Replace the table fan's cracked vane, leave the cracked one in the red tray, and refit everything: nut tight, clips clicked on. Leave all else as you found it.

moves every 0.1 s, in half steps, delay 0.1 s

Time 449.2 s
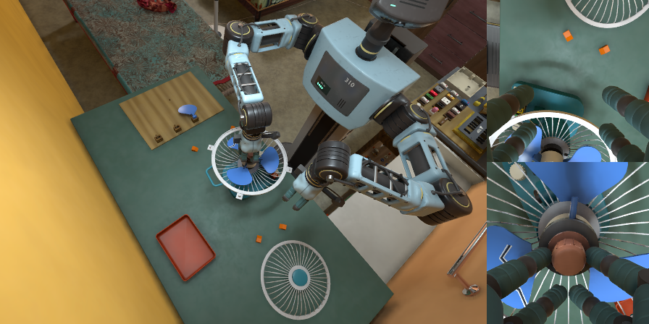C563 R522680346500600500515500401025t519480631i519522631m481508631r481492631e509628422 L558660305500600500431500427055t519535631i519464631m481464631r481536631e631623292

Rt500526488i500462480m500467476r500533476
R500498502498494500500t500532482i500454467m500459462r500541462
R504498496498452500500t500531482
R507496489500404500500i500455467e508500485
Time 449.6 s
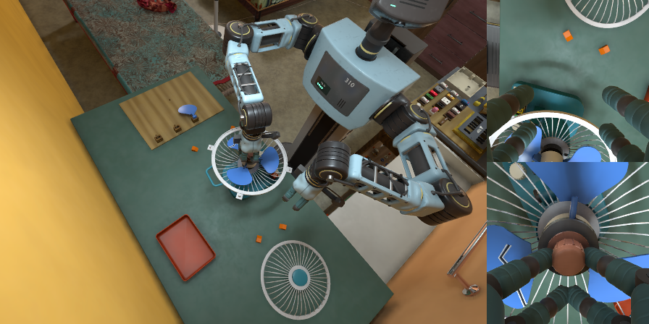C563 R522680346500600500518500402019t519483630i519518631m481505630r481496630e509628422 L558660304500600500431500427055t519535631i519464631m481464631r481536631e631623292

R510496485500370500500t500530483m500461464r500539464e512502477
R516496484500358500500e512502479
R521496488500356500500e510504483
R523494493500354500500e508504485
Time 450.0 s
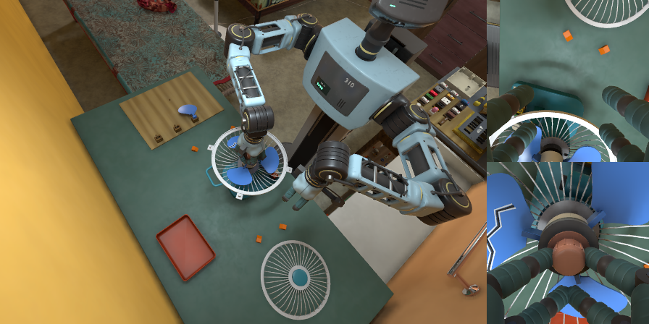C563 R524680343500600500581500441019t519483630i519518631m481505630r481496630e511629419 L558660304500600500431500427055t519535631i519464631m481464631r481536631e631623292

R526494497500354500500e507506487
R526494503500354500500e503506494
R525494509500354500500e502504496
R526494513500354500500e498502504
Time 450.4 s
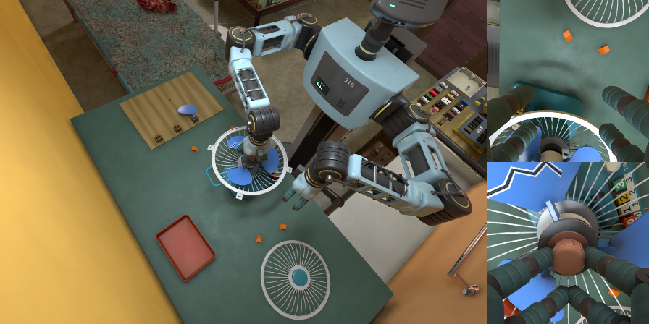C563 R528680342500600500597500526019t519483630i519518631m481505630r481496630e512630417 L558660304500600500431500427055t519535631i519464631m481464631r481536631e631623292

R522494518500354500500e497502506
R519492522500354500500e495502509
R513492527500356500500e493502511
R509492527500364500500e492502515
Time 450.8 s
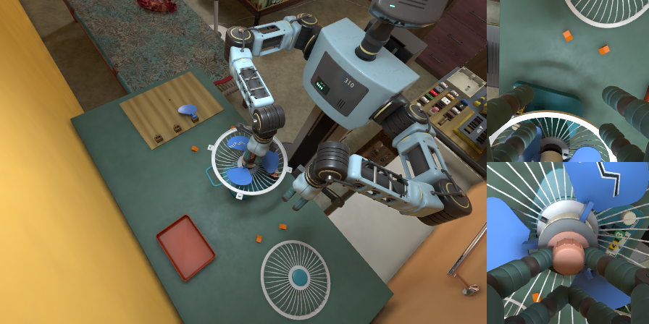C563 R531680345500600500541500591019t519483630i519518631m481505630r481496630e511630418 L558660304500600500431500427055t519535631i519464631m481464631r481536631e631623292

R506492521500404500500
hold
R503500508500484500500
hold
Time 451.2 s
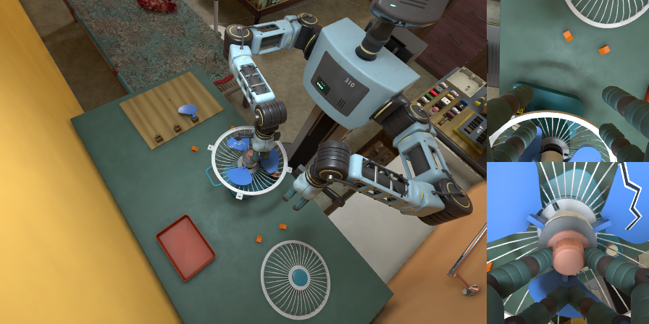C563 R531679347500600500489500599019t519483630i519518631m481505630r481496630e510630421 L558660304500600500431500427055t519535631i519464631m481464631r481536631e631623292

hold
R503494506
R503488506
R502482504
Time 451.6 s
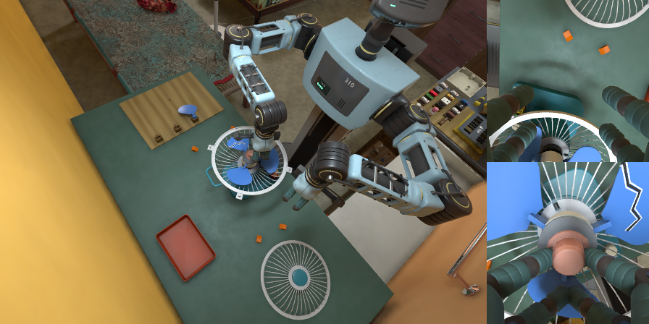C563 R531679347500600500488500599019t519483630i519518631m481505630r481496630e510630421 L558660304500600500431500427055t519535631i519464631m481464631r481536631e631623292

R501480506 L499498506t500499501i500502500m500502500r500498500
R493476513 L492502517i500501500m500501500r500499500
R485472524500504500500 L479508532
R467476552500508500500 L462516556
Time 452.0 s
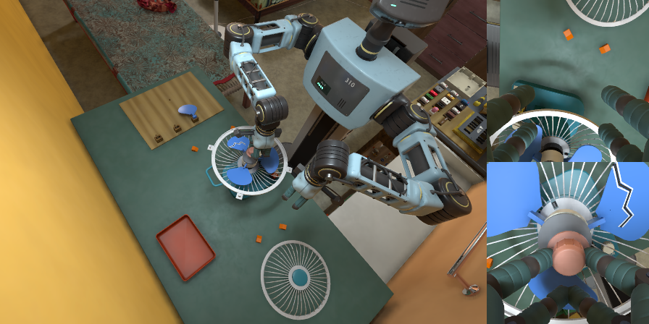C563 R531675348500600500488500599019t519483630i519518631m481505630r481496630e510629421 L557660306500600500431500427053t519535631i519465631m481465631r481535631e631623292

R450484580500512500500 L448520578
R437490601500514500500 L438524593
R430492612500516500500e472498610 L433526602
R428492615502516500500 L431528604
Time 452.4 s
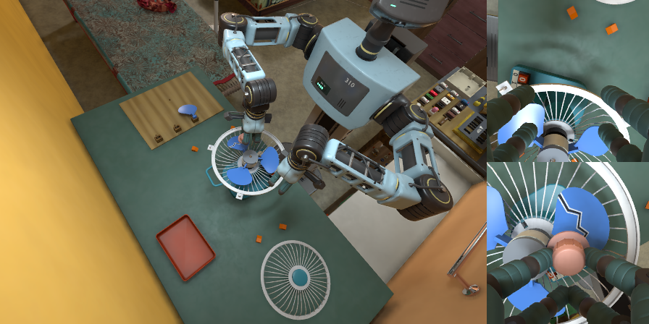C563 R522672361500600499495501600019t519483630i519518631m481505630r481496630e505629433 L548664319500600500431500427053t519535632i519465631m481465631r481535631e620623294

R428492615502516500500 L431530604e410500546
R428494615502516500500 L434530600e413498552
R428500615502518500500 L438526593
R432518610502520500500 L450520576
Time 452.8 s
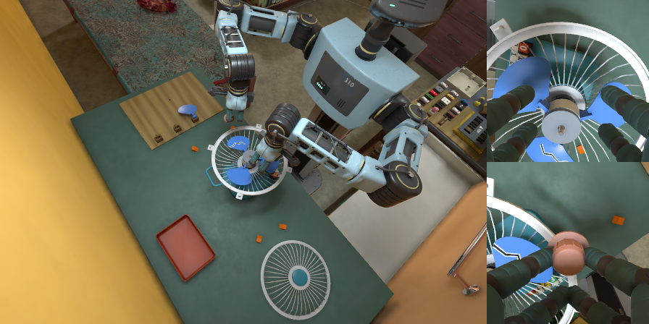C563 R509671381500600499505501600019t519483630i519518631m481505630r481496630e502629454 L535670336501600500431500427053t519535632i519465631m481465631r481535631e604623301

R437540601502520500500 L464516556
R450572580502520500500 L481510530
R468600556502520502500
R485620530502520502500
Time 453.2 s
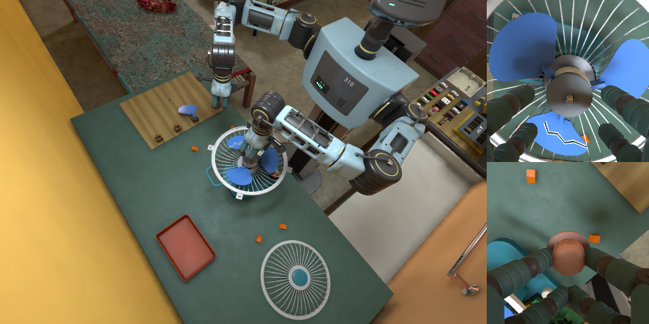C563 R497680398501600499517500598019t519483630i519518631m481505630r481496630e504633472 L528672346501600500431500427053t519535632i519465631m481465631r481535631e595624308

R495628513500518502500e505536513
R500630504500518502500e502536500
R502630502500516502500e499532490 L504498500
R504632502500516500500e498538486
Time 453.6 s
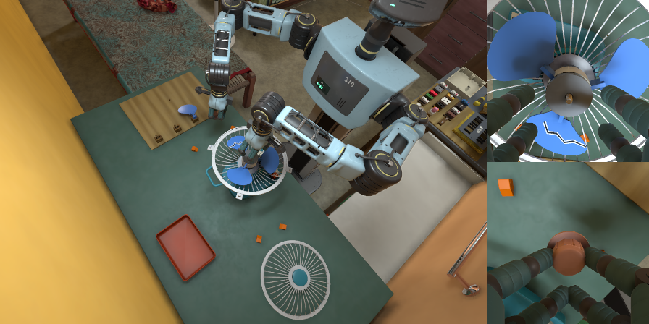C563 R496703400500600500528500596019t519483630i519518631m481505630r481496630e505640476 L528672345500600500431500427053t519535632i519465631m481465631r481535631e595624308

R504630500498516500500t500529484i501455466
R504618500498514502500
R502602500498512502500
R504580500
